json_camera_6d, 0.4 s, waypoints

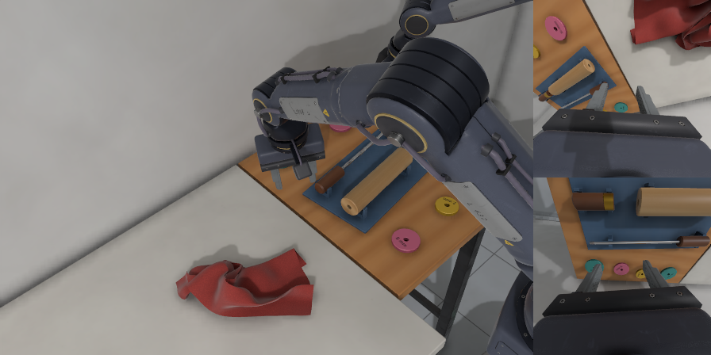R 261 -172 1187, -13 61 78, -62 57 -54, 74. L 52 2 990, 13 55 82, -98 21 2, 52. Base. Camera 869, -7 -70 -71
{"right": {"position": [0.261, -0.172, 1.187], "rotation": [0.775, 0.554, -0.305, -0.619, 0.569, -0.542], "gripper": 0.074}, "left": {"position": [0.052, 0.002, 0.990], "rotation": [0.166, 0.807, -0.567, -0.977, 0.213, 0.017], "gripper": 0.052}, "base": [0.000, 0.000, 0.000]}

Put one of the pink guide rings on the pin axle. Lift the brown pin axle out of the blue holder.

{"right": {"position": [0.182, -0.175, 1.289], "rotation": [0.834, 0.549, -0.059, -0.468, 0.647, -0.602], "gripper": 0.074}, "left": {"position": [0.101, -0.022, 1.070], "rotation": [-0.254, 0.899, -0.356, -0.932, -0.129, 0.340], "gripper": 0.052}, "base": [0.000, 0.000, 0.000]}
